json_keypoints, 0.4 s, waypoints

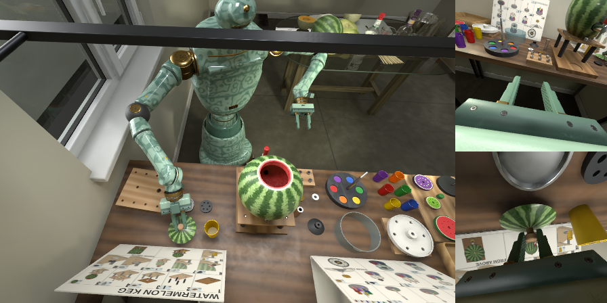R 701 -472 55, 69 -14 -71, 19 98 -1, 23. L 479 247 95, 87 -39 -32, -42 -91 -2, 44. Base. Camera 958 -393 877, -51 23 -83, 40 92 1
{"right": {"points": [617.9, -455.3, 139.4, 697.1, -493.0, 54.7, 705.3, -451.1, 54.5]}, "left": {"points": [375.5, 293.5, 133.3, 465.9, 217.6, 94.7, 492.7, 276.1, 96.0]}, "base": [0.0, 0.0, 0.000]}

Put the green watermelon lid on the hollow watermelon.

{"right": {"points": [610.7, -434.0, 221.6, 690.9, -466.9, 137.0, 697.1, -434.8, 136.8]}, "left": {"points": [375.1, 293.8, 133.4, 465.5, 217.9, 94.9, 492.3, 276.4, 96.2]}, "base": [0.1, -0.1, -0.001]}
